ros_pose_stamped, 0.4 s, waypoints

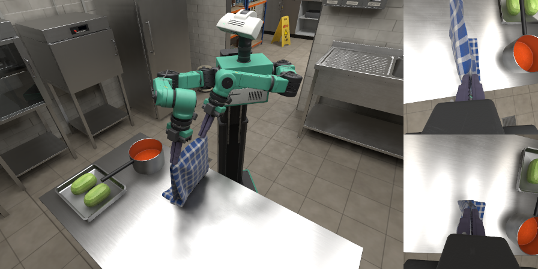R 540 -380 272, 11 -26 -96, -68 -72 12, 2. L 409 -261 274, 14 -43 -89, -71 -67 21, 4. Camera 1131 -335 831, -79 8 -61, 13 99 -4
right_pose: {position: {x: 0.5396, y: -0.3798, z: 0.2717}, orientation: {x: 0.923, y: -0.358, z: 0.100, w: 0.102}}
right_gripper: {position: 0.0021}
left_pose: {position: {x: 0.4092, y: -0.2613, z: 0.2739}, orientation: {x: 0.901, y: -0.366, z: 0.151, w: 0.176}}
left_gripper: {position: 0.0037}

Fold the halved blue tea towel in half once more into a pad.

right_pose: {position: {x: 0.5797, y: -0.3319, z: 0.2138}, orientation: {x: 0.925, y: -0.354, z: 0.125, w: 0.056}}
right_gripper: {position: 0.0000}
left_pose: {position: {x: 0.4489, y: -0.2147, z: 0.2165}, orientation: {x: 0.915, y: -0.351, z: 0.178, w: 0.093}}
left_gripper: {position: 0.0000}
